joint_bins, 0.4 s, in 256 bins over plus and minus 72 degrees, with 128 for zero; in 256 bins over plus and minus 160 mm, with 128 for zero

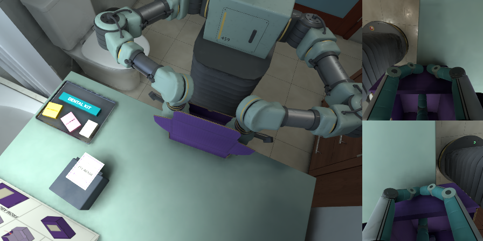R joints 101 27 -93 101 -116 109 77, 485 -101 24, 0 0 -100, -79 62 -1, 5, tips 0 -12 141, 7 -3 139, -10 7 140. L joints 101 30 -92 104 -116 110 71, 478 112 27, 1 -1 -100, 85 53 0, 20, tips 0 19 144, 11 -1 140, -21 -13 143. Torso joints 251. Base. Camera 770 7 745, -38 -11 -92, -38 93 4

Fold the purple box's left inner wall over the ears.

128 128 128 128 128 128 128 13 128 128 128 128 128 128 128 128 128 128 128 128 128 128 128 128 0 128 126 126 125 130 125 130 130 125 128 128 128 128
